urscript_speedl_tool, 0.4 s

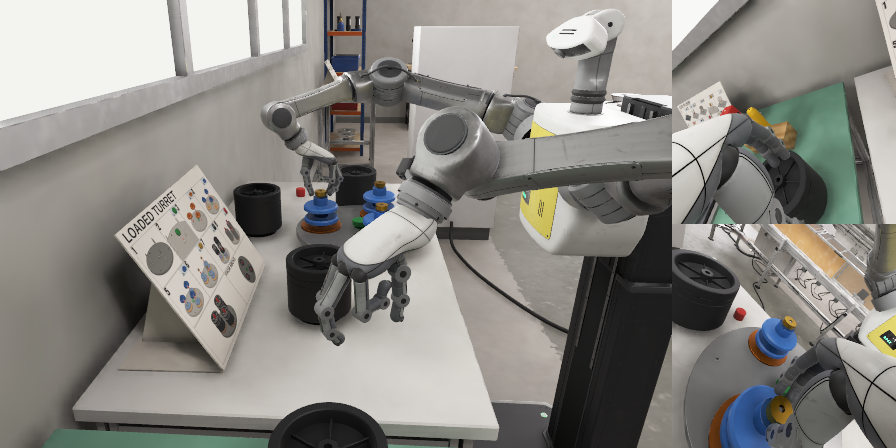R -43 416 1267, 0 100 -2, 97 0 23, 33, tips 15 26 134, 25 76 136, 7 75 135, -11 43 70. L 36 333 506, 0 100 0, 88 0 48, 71, tips 12 -8 134, 26 -94 135, 7 -94 136, -11 -44 71. Base. Camera 568, 0 38 93, 100 0 0

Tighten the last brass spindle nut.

speedl(in_tool([0.001, 0.000, 0.002, 0.00, 0.02, -2.09]), a=5) # right
rq_move(173) # right
set_thumb([0.000, 0.000, 0.000]) # right
set_index([0.000, 0.000, 0.000]) # right
set_middle([0.000, 0.000, 0.000]) # right
set_ring([0.001, 0.001, 0.004]) # right
speedl(in_tool([-0.001, 0.001, 0.000, 0.00, 0.00, 0.00]), a=5) # left
rq_move(81) # left
set_thumb([0.000, 0.000, 0.000]) # left
set_index([0.000, 0.000, 0.000]) # left
set_middle([0.000, 0.000, 0.000]) # left
set_ring([0.000, 0.000, 0.000]) # left
set_base([0.000, 0.000, 0.000])
